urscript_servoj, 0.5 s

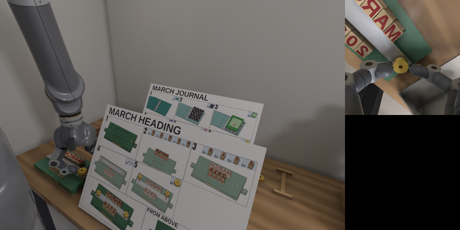R joints -54 38 -10 136 46 10 25, 313 242 842, 0 0 -100, 86 -50 0, 26, tips 0 -27 158, 30 114 166, 0 23 160, -30 112 166. Torso joints 839. Base. Camera 159 -292 1265, 67 62 -42, 69 -73 2
servoj([-0.9341, 0.6717, -0.1796, 2.3734, 0.8047, 0.1783, 0.4339])
rq_move(211)
set_thumb([0.000, -0.027, 0.158])
set_index([0.030, 0.114, 0.166])
set_middle([0.000, 0.023, 0.160])
set_ring([-0.030, 0.112, 0.166])
set_torso([0.839])
set_base([0.000, 0.000, 0.0000])

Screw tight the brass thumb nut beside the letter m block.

servoj([-0.8693, 0.6571, -0.1095, 2.3718, 0.5068, 0.1574, 0.1107])
rq_move(212)
set_thumb([0.000, -0.026, 0.158])
set_index([0.030, 0.122, 0.160])
set_ring([-0.030, 0.124, 0.158])
set_base([0.000, 0.000, -0.0002])
